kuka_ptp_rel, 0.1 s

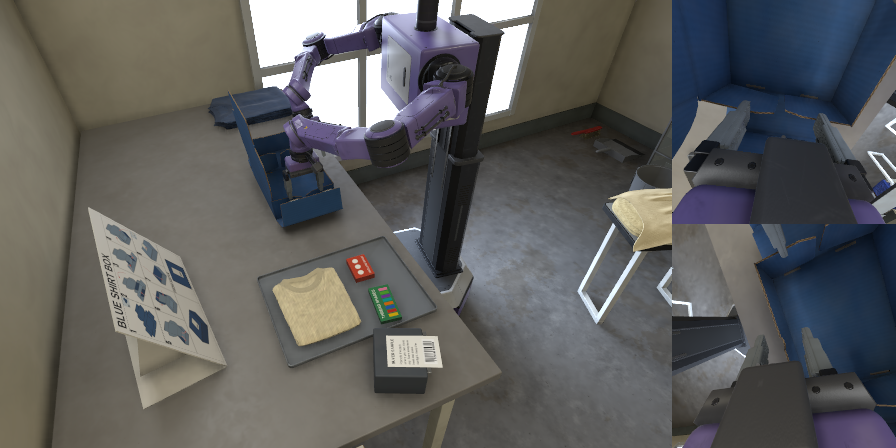R joints 72 38 92 110 -68 -79 2, 407 -12 119, -13 40 -91, 99 0 -14, 50. L joints 85 41 77 104 -72 -89 11, 470 133 91, 2 -1 -100, -99 -16 -1, 92. Torso joints 758. Base. Camera 593 1207 894, -15 -73 -66, -97 24 -5

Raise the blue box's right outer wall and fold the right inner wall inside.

R: PTP_REL {A1 0.21, A2 2.99, A3 0.54, A4 -2.32, A5 6.10, A6 -0.77, A7 -0.58}
L: GRIP(94.0)
